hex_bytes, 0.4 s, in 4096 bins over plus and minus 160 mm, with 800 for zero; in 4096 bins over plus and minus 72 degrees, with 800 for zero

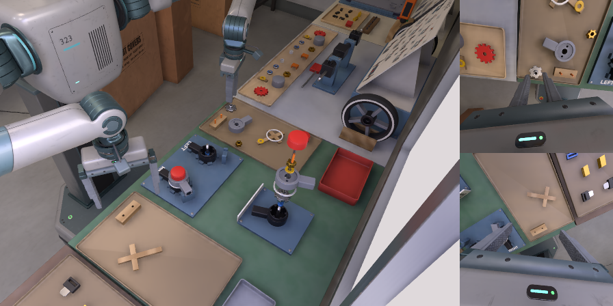R -221 694 484, 0 100 0, -94 0 -33, 128. L 36 773 987, -1 100 0, -33 -1 -95, 34. Base. Camera 1642, 3 74 67, 100 -4 0

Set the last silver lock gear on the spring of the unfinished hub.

8037FD8028008008000008087FD85C809806808BC7800800800
